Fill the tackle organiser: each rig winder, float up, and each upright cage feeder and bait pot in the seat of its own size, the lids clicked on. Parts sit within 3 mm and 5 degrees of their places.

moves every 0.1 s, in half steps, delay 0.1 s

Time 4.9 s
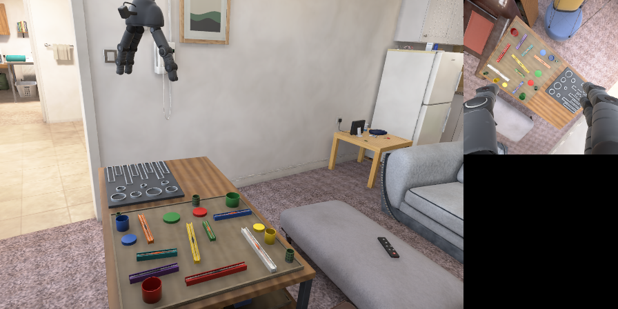C520 R440522471500600500414500550152t500410677i515588678m485588678e475414369

R526528518t500509499i500490499m500490499
R534538520t500507500i500489500m500489500
R538546525t500506500i500489500m500489500e516526521
R545550528t500506500i500488500m500488500e515528524
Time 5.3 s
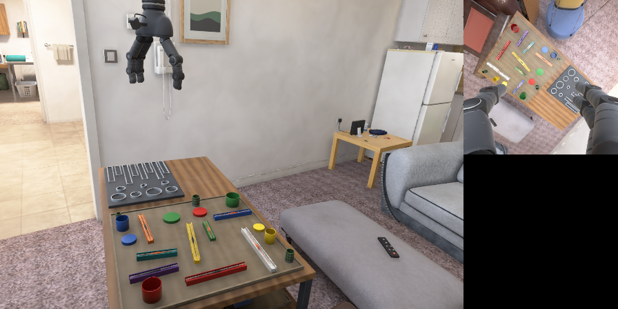C520 R446529475500600500414500550126t500424677i515573678m485573678e477418373

R549556531t500507500i500489500m500489500e517532527
R549558532t500507500i500489500m500489500e518536529
R549558532t500508500i500488500m500488500e527552529
R549560531t500508500i500488500m500488500e535566527
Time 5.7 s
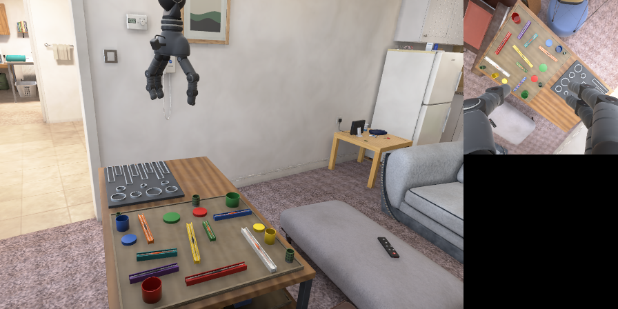C520 R457541482499600499414500550104t500432677i515559678m485559678e480424379

R548560529t500509500i500488500m500488500e529560528
R548560529t500509500i500495500m500495500
R546558530t500509500i500495500m500495500e520554528
R544558531t500509500e526566527
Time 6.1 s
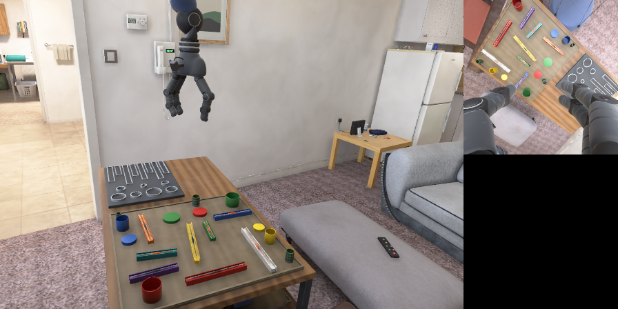C520 R468554488499600499414500550081t500443677i515546678m485546678e485435386

R546562530t500505500i500499500m500499500
R548562529t500505499i500494499m500494499
R546564530t500503500i500499500m500499500e515558531
R543562529t500502500i500499500m500499500e517568527
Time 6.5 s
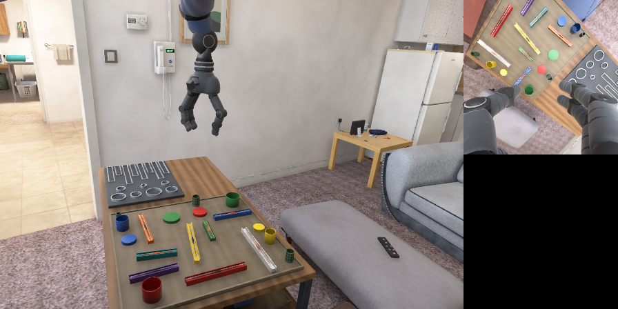C520 R479568495499600499414500550069t500451677i515543678m485543678e488446393

R542564527t500511499i500494499m500494499
R541564525t500503500i500501500m500501500
R542564527e508558532
R539566526e510570531
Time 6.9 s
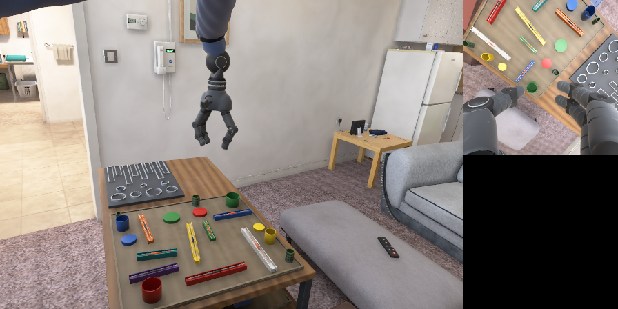C520 R489582501499600499414500550058t500459676i515539678m485539678e491457399

R538568525e507566533
R536570524
R536570524e502566533
R532570521e503574530
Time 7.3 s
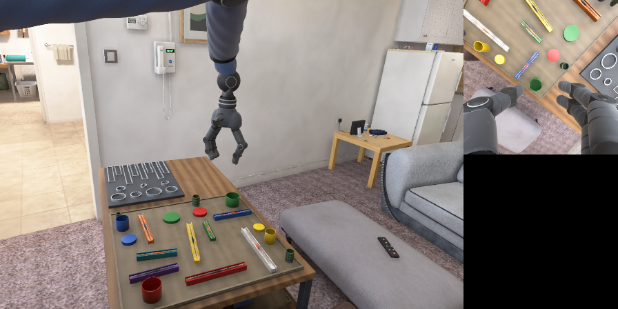C520 R498598507499600499414500550063t500456677i515542678m485542678e492470406

R528574519e499570532
R524572514
R518568513
R511558508
